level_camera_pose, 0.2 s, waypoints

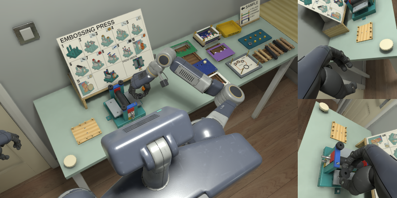R -39 960 721, 0 100 0, -99 0 -17, 18, tips 15 32 124, 24 65 125, 6 64 125, -10 43 56, -22 42 51. L -522 922 425, 0 100 0, -48 0 -88, 33, tips 15 -23 124, 24 -71 126, 6 -71 126, -10 -40 66, -22 -39 59. Base. Camera 1124, 0 81 59, 100 0 0
R490740430500600500401500483018t500500500i500500500m500500500r500500500l500500500 L370731356500600500452500412033t500500500i500500500m500500500r500500500l500500500 B500500500

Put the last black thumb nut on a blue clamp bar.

R485740426501600500403500474003t501514496i499493498m500493497l501499501 L370730356500600500452500412033i501500500
